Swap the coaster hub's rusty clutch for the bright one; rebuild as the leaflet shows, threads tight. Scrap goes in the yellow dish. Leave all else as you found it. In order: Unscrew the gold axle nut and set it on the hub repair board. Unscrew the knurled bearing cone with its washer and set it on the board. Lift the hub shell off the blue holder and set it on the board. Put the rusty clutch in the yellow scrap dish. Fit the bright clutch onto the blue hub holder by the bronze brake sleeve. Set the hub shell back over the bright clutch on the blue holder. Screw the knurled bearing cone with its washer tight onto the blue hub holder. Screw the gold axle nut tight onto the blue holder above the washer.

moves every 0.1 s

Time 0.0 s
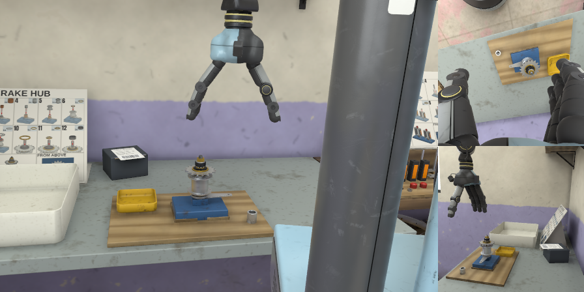C515 R511538468500600500400500509152t500408676i530590678m500590678r470590678e570415383

hold
Ri500503499r500503499
Ri500513494r500513494
Ri500520490r500520490
Ri500528482r500528482
Ri500522485r500522485
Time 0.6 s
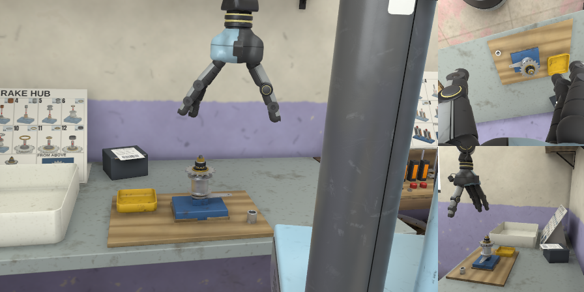C515 R511538468500600500400500509152t500407676i530613666m500590678r470613666e570415383

Ri500515489r500515489
Ri500508494r500508494
hold
hold
R496500505500504500500t500504500m500497500
R491500512500510500500t500507500m500493500
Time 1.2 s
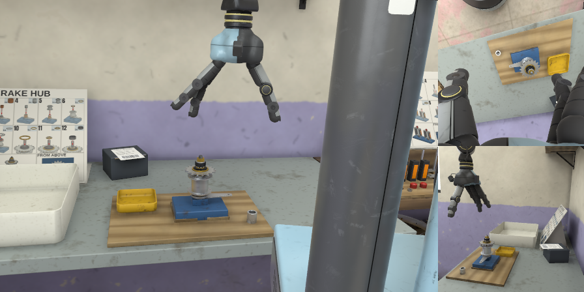C515 R511538468500600500401500511152t500408676i530624658m500590678r470624658e570416384

R482502523500518500500t500510500m500490500
R475504532499526500500t500511500m500489500
R471510537500532500500t500510499m500490499
R472518536500533500500t500508499m500490499
R479530527501529500500t500507499m500489499
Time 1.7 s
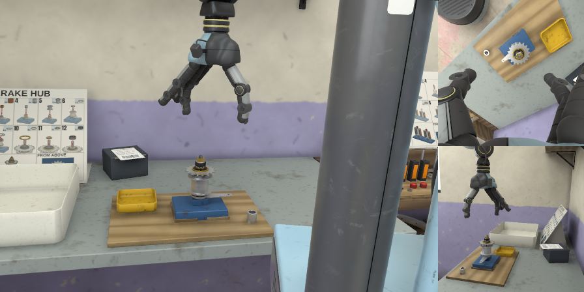C515 R500541481500600499413501549130t500422676i530624658m500575678r470624658e561424399

R488540516501522500500t500506500m500489500
R496542506501514500500t500507500m500489500
R500534500501509501500t500507500m500489500
R501521499501505501500t500508500m500488500
R501509499t500509500m500488500
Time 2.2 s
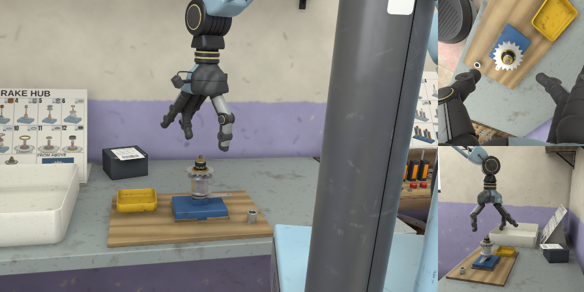C515 R495559487500600499432500573104t500431676i530624658m500558678r470624658e555431408

Rt500509500m500488498
Rt500509500m500488492
Rt500509500m500488487
Rt500509500m500489485
Rt500509500m500490490
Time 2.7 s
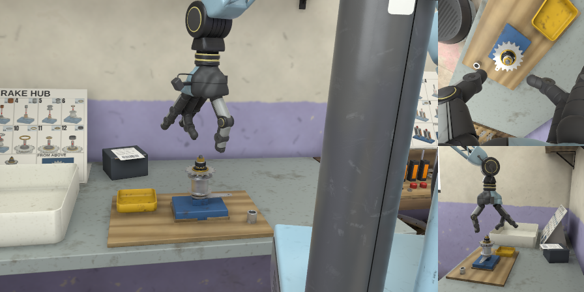C515 R495560487500600500432500574070t500444676i530624658m500537666r470624658e555431408

Rt500510497m500490495
Rt500511492m500497498
Rt500512487m500497499
Rt500511484m500497499
Rt500510488
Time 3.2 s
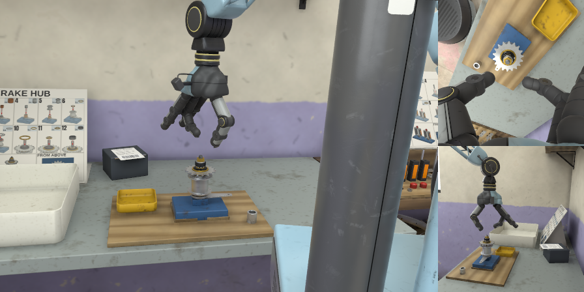C515 R495560487500600500432500574045t500461665i530624658m500529660r470624658e555431408

Rt500509493m500497500
Rt500507498
Rt500497504m500497499
Rt500503501i500498501m500484493r500498501
Ri500501499m500501500r500501499
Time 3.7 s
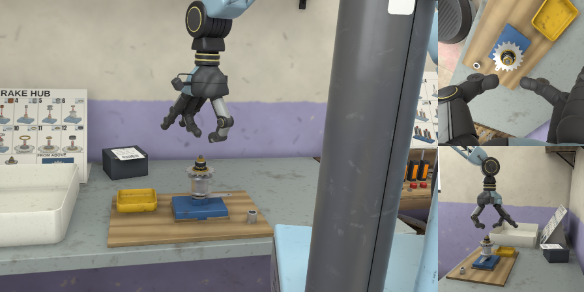C515 R495560487500600500432500574033t500467659i530623659m500523658r470623659e555431408

R497501494500503500500i500503497m500503502r500503497
R494502487500507500500i500503497r500503497
R493506484500511500500i500505496r500505496
R494510488500513500500
R497509494500510500500m500501500
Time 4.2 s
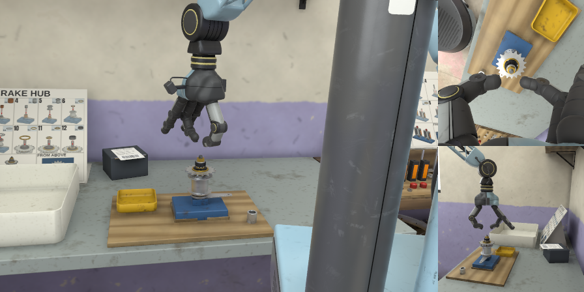C515 R493562482500600500443500582031t500471658i530622659m500525660r470622659e552430405

R499504497
Ri500502498r500502498
hold
R500500500500501500500
R500501500500516500500
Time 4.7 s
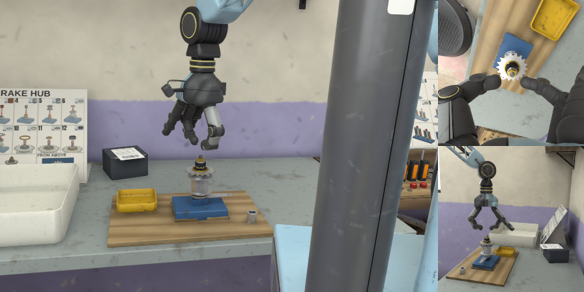C515 R492563481500600500447500585032t500471658i530623659m500526660r470623659e552430405

R500501500500535500500
R500502500500546499500i500503497r500503497
R500502500500549499500
R500502500500550500500
R500502500500550500500
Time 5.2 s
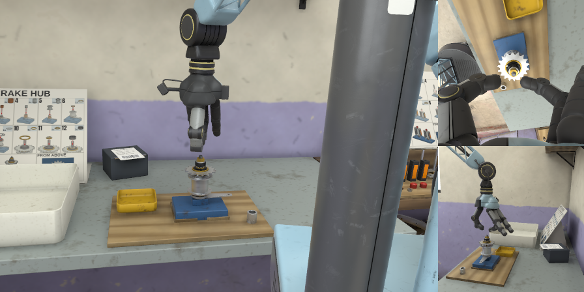C515 R492564481500600500519500598032t500471658i530622659m500526660r470623659e544429401

R500502500500550500500
R500502500500549499500
R500502500500549499500
R501502500500549500500
R501502500500550500500
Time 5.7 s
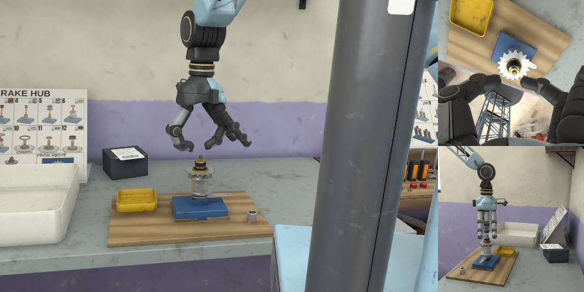C515 R492565481500600500588500547032t500471658i530622659m500526660r470622659e536430397

R500502500500550499500
R499502500500549499500
R500502500500549499500
R501502499500549500500
R500502500500550500500
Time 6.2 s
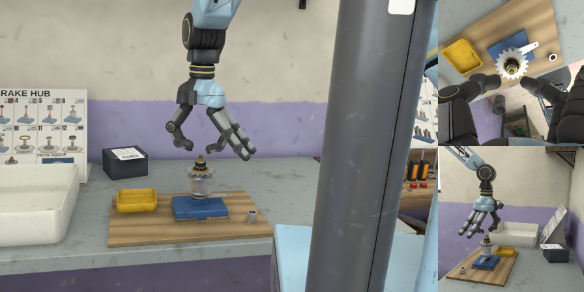C515 R492566481500600500595500470032t500471658i530622659m500526660r470622659e527431393

R500502500500546499500
R500501500500530499500
hold
hold
hold
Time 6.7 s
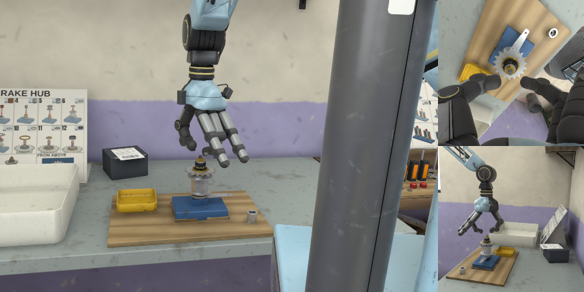C515 R492567481500600500567500425032t500471658i530622659m500526660r470622659e523432391

R501504502t500502500i500502498m500498500r500502498
R503509503t500505500m500495500
R504512503m500495500
R503511502t500504500i500503497m500495500
R502506501t500503500m500495500
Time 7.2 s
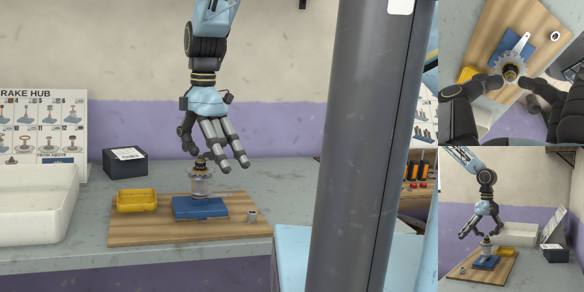C515 R493571482500600500567499426023t500476658i530621660m500521660r470621660e522434393

Rt500503500m500495500
Rt500503500m500495500
R500499500500499500500t500504500m500495500
Rt500504500m500495500
R500500500t500504500m500495500
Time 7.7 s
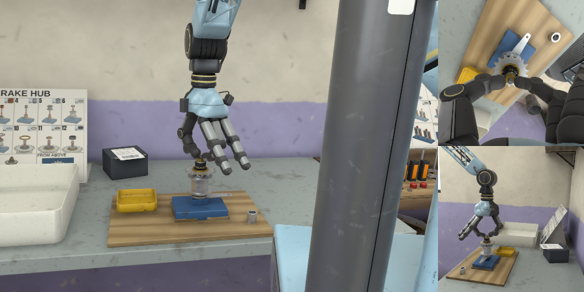C515 R493571482500600500568499426012t500480658i530621660m500515661r470621660e522434393

R500500500501499500500t500504500m500500499
Rt500504499m500500499
R500501500500499500500t500502498i500502498m500494497r500502498
R500501500499496500500m500493497r500501499
R500500500500479500500i500501499m500492497
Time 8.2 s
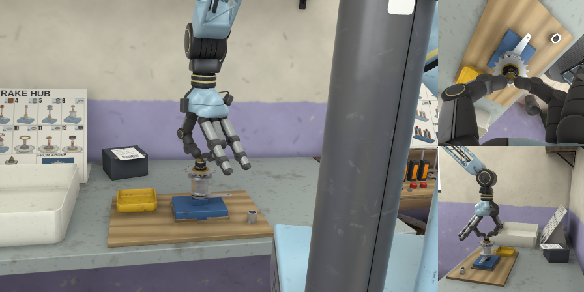C515 R493571482500600500570500428010t500481658i530620661m500514660r470620661e522434393

R500500500500461500500t500503498i500501499r500501499
R500500500500451501500i500501499m500492497r500500499
R500500501500448501500t500504497i500501499m500492496
R500500501500448501500t500505497m500491496r500501499
R500500501500449500500t500506497m500490495
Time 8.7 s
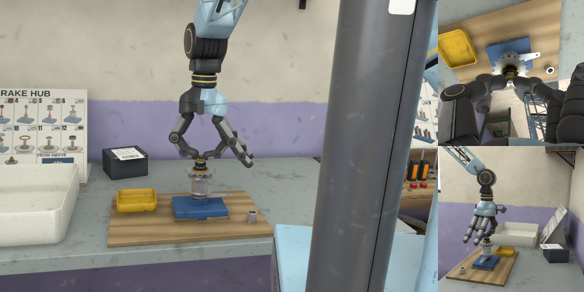C515 R494571483500600500600500501010t500481658i530617664m500514660r470616665e530433398

R500500500500449500500i500502498m500489495
R499500500500449501500t500507496r500503497
R500500500500449501500i500502498m500488494e522499511
R500500500500449501500
R500500500500449500500t500508496m500486493r500504497
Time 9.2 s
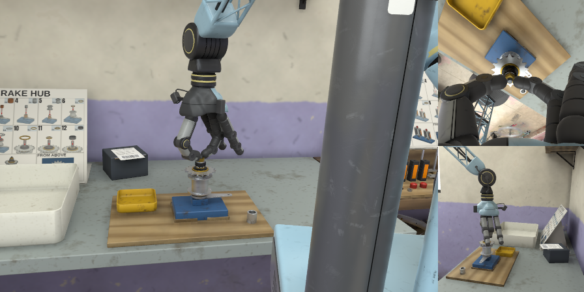C515 R493571483500600500560500580009t500481658i530614666m500514660r470613666e540432403

R500500500500449500500
R500500500500448500500t500509495i500504497m500485492r500504497
R500500500500448501500
R500500499500449501500t500510494i500503497m500484491
R500500499500449500500t500511494m500483490
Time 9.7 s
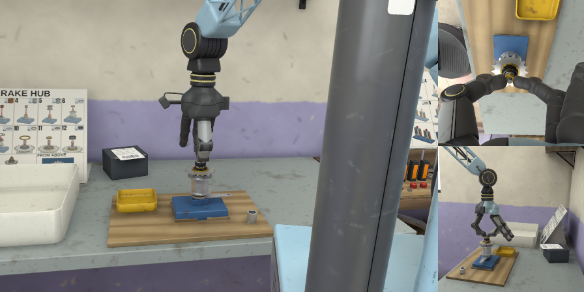C515 R493571483500600500473499596009t500481658i530616664m500513661r470617663e549433408

R500500500500449500500
R500500500499449500500t500511493i500502498m500481489r500499501
R500500500499449500500
R500500500500449500500t500512492m500480488
R501500499500449501500
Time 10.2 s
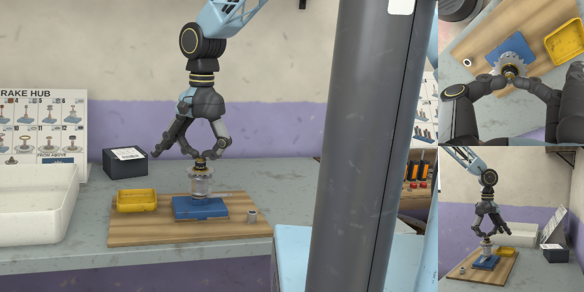C515 R493571483501600500407500538009t500481658i530611668m500513661r470617664e557435414

R501500500500449501500t500514492i500505496m500479487r500499501
R501500500500449500500
R501500500500449500500t500514491m500478486e522510514
R500500500499449500500t500515491i500504497m500477485r500499501
R501500500499449501500
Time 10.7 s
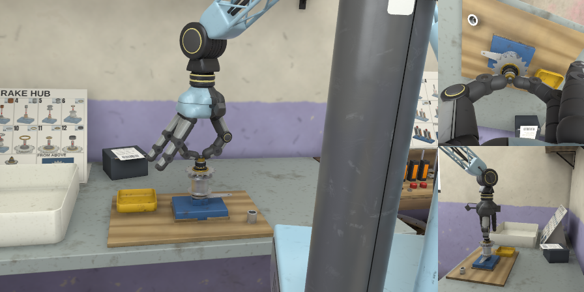C515 R493571482500600500414500450009t500481659i530610669m500513661r470615665e568439420

R500500500500449501500t500515490m500476484
R500500501500450500500t500516489m500475483r500499500
R500500501500451500500
R500500501500451500500t500517489i500503498m500474482r500499501
R500500501500451501500m500473481r500494504
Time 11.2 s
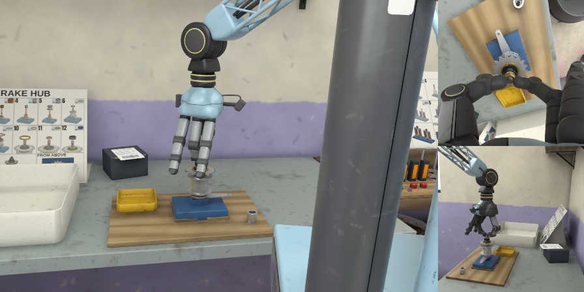C515 R493571482500600500485500401009t500481659i530611668m500514661r470614666e577445427

R500499501500451500500
R500500500500451500500t500518488i500501499m500472480r500499501
R500499500500451500500
R500499500500451500500t500518487m500470479e519520515
R499499500500460500500t500519487i500498502m500470478r500504497
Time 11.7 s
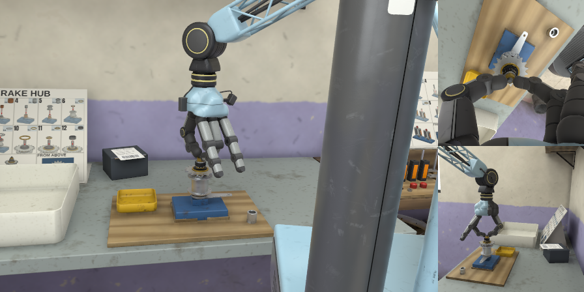C515 R494571482500600500566500425009t500482659i530613667m500514661r470610669e587453433

R499499500499478500500t500519486i500496503m500469477
Rt500520486i500497502
R499500500500500500500i500499500m500468476
hold
Rt500521485m500467475r500503498
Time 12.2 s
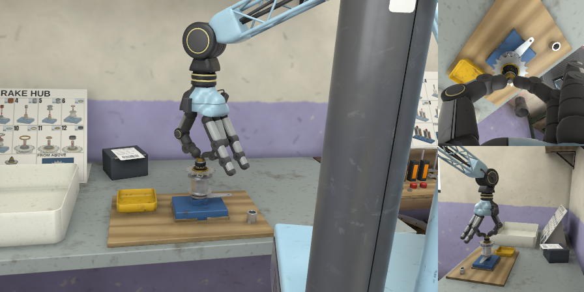C515 R494571482500600500580500439009t500482659i530606672m500514661r470608670e589456435

Rt500512492i500503498m500480487r500502499
Rt500501499i500502499m500498499r500501500
R499500500500501500500t500499500m500501500r500499501
R498500500
R498500500500510500500t500498500m500501500
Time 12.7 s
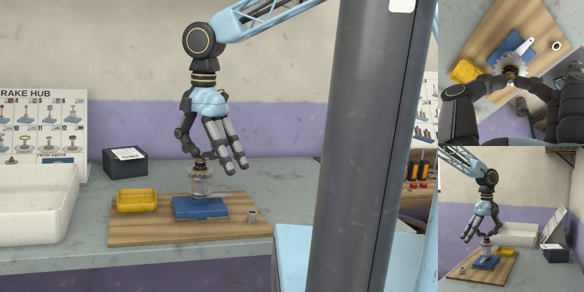C515 R493571483500600500579500439010t500481658i530606671m500515661r470609670e588456435

R499500500500527500500m500501500
R500500500500542500500t500495500m500504500
R500500501500548500500t500495500i500509494m500507499r500508494
R500500501500550500500t500497500i500512491m500507499r500510493
R500500500500550500500i500509494m500503499r500513490
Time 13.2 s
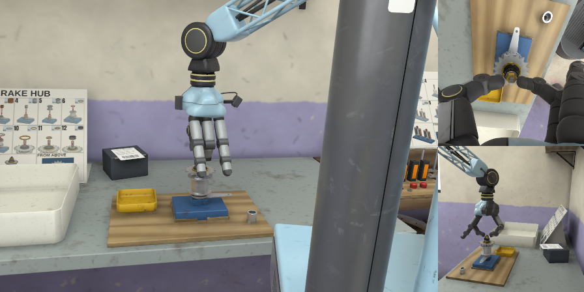C515 R493571483500600500523500403021t500476658i530612668m500521661r470614666e581449430

R500499499500550500500i500512490
R501500500500550500500t500501500m500498500
R501500501500550500500i500508493r500504496
R500500500500550499500r500503497e483490489
R500499500500549499500r500503497
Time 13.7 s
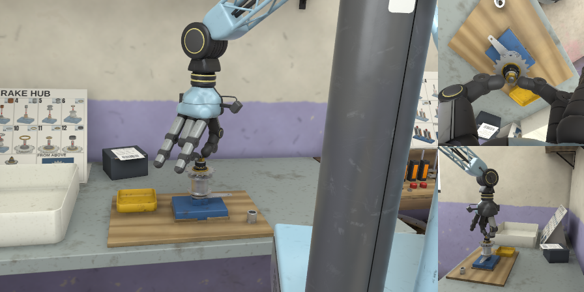C515 R493571483500600500438500421020t500477658i530624658m500521660r470621660e572441423

R501500500500549500500r500505496
R501500500500550500500
R500500500500550500500r500503497
R500500500500550500500
R501499500500550500500
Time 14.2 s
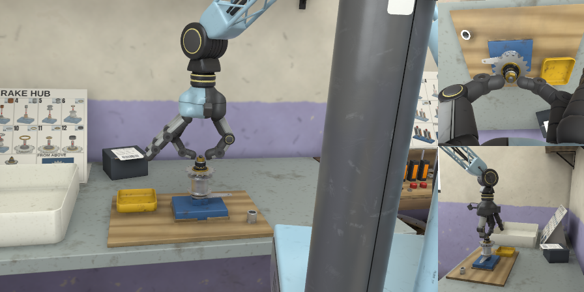C515 R493571483500600500400500498020t500477658i530624657m500520660r470625657e563437417

R501499499500550500500
R500500500500549500500
R500500500500549500500
R501500500500549500500
R501500499500550499500
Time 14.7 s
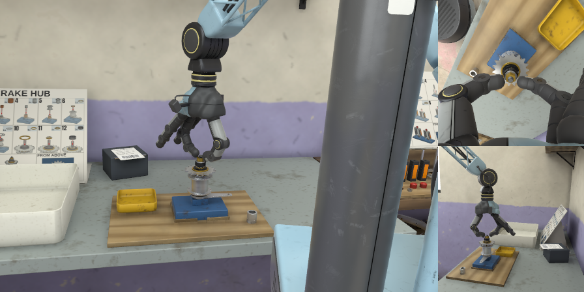C515 R493571483500600500436500577020t500477658i530624657m500520660r470625657e553434411

R500500499500550499500
R500500499500550500500
R501500500500550500500
R501500500500549500500
R499500500500549500500
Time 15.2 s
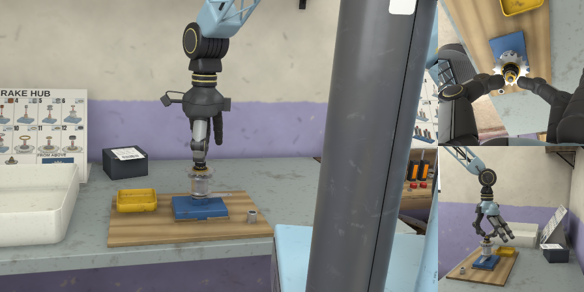C515 R494571483500600500519500598020t500477658i530624657m500520660r470625657e544432406

R499500499500550500500
R500499499500550499500
R500499500500550499500
R499500500500549499500
R500501500500549500500
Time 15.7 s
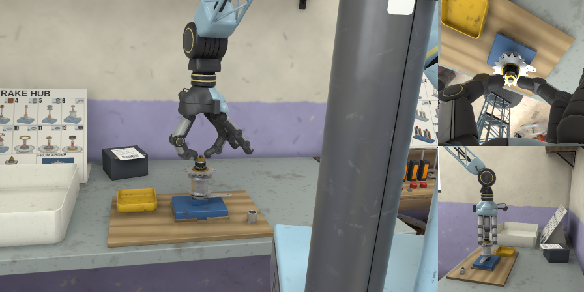C515 R493571483500600500588500547020t500477658i530624657m500520660r470625657e535432400

R500500499500550500500
R500500499500550500500
R500500500500550499500e484502492
R500500500500549499500
R500500500500545499500
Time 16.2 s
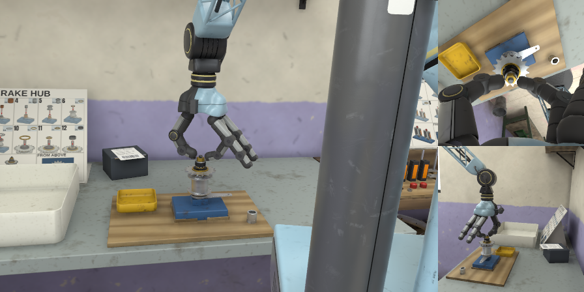C515 R493571483500600500592500460020t500477658i530624657m500520660r470625657e527433396

R500500500500528500500
hold
R501500501500501500500
hold
hold
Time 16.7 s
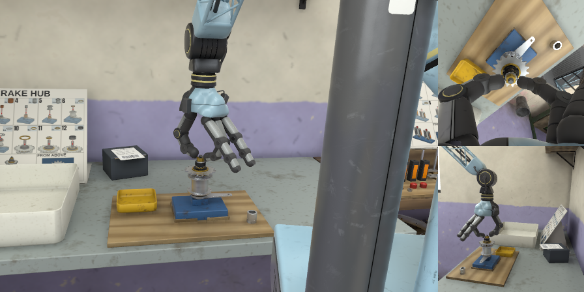C515 R493571483500600500579500439020t500477658i530624657m500520660r470625657e524434395

Rt500502500m500498500
R501499499500499500500t500505500m500495500
Rm500495500
R501500499500499500500t500505500m500495500
Rt500504500m500495500
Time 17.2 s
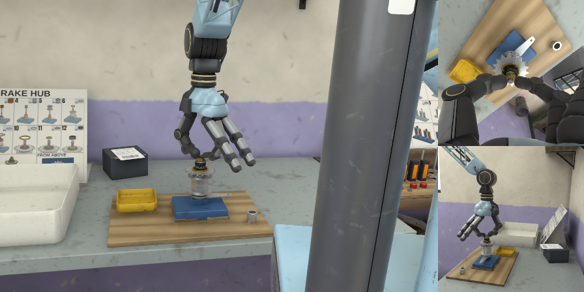C515 R493571482500600500580500440011t500482659i530624657m500515660r470625657e525434395

R501500500500499500500t500499500m500495500
Rt500501498i500499501m500497498r500499501
R501501500500496500500t500502497i500495505m500495496r500494505
R500501500500480500500i500493506m500496497r500493506
R500500500500462500500t500504498i500493506m500495498r500492506
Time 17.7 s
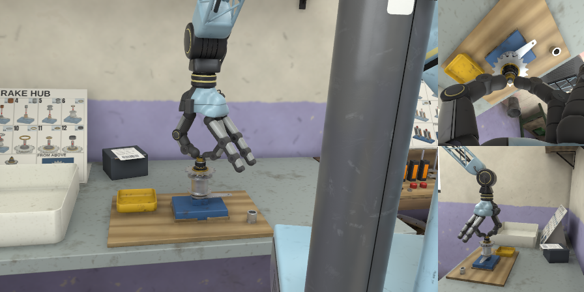C515 R493571483500600500590500456010t500481658i530620662m500514660r470619661e526433395

R500500501500452500500i500495504m500494498r500492506
R500500501500450500500t500505498i500495504m500493497r500492506
R500500501500450501500i500495504m500492497r500492505
R500500501500450501500t500506497i500494504m500492496r500492505
R500500501500450501500m500491495r500492505
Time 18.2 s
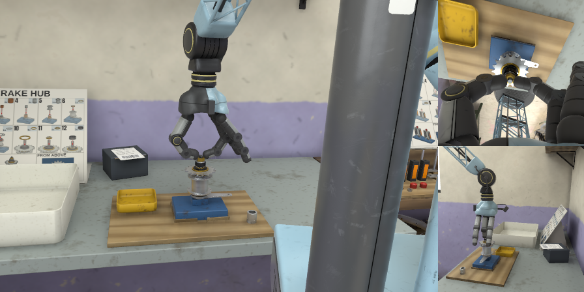C515 R493571483500600500591500542010t500481658i530612668m500514660r470608669e534432400

R500500501500450500500t500507497i500497502m500490495r500492504
R499500501500450500500i500494504r500492505
R499500501500451500500i500493505r500492504
R499500501500451501500
R499500500500450501500i500498501r500495502
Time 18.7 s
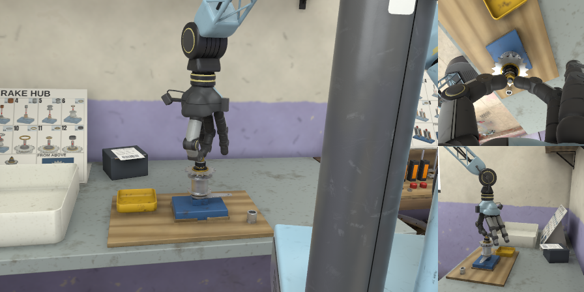C515 R493571483500600500525500597009t500481658i530604673m500514660r470597675e542432405

R499500500500450501500i500502498
R499500500500450500500
R499500500500450500500i500499500
R499500500500450500500i500495503
R499501500499451500500i500493504
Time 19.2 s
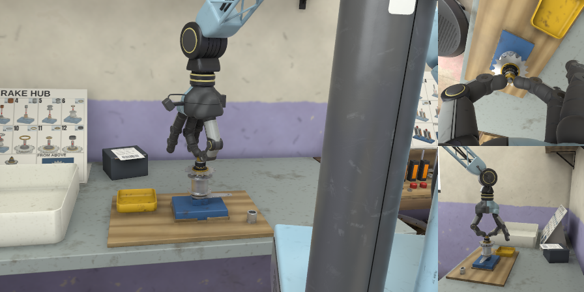C515 R493571483500600501440500580009t500481659i530603673m500514660r470595676e551433410

R499501499499451500500e521506513
R499500499500450501500
R500500499500450501500
R500500499500450500500
R500501499499450500500
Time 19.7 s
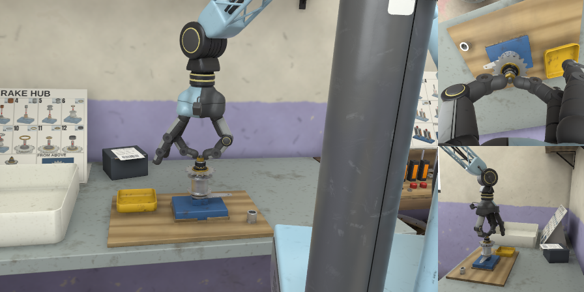C515 R493571483500600501400500504009t500481659i530599675m500514660r470595676e561436416

R500501499499450500500
R500500499500451501500
R500500499500451501500
R500500499500450500500
R501500499500450500500
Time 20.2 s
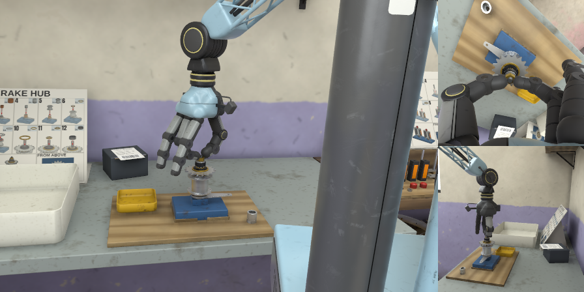C515 R493571482500600500434500425009t500481659i530599675m500514660r470595676e570440422

R501500499500450500500
R501501500499450500500
R501500500500450500500
R501500500500451500500
R501500500500451500500e521518514
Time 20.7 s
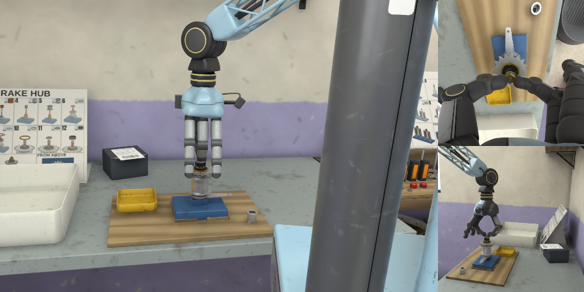C515 R493571482500600500516500401009t500481659i530599675m500514661r470595676e580447428

R501500500499450500500
R501500500500451501500
R501500500500453501500
R501500500500466500500
R500500500500484500500
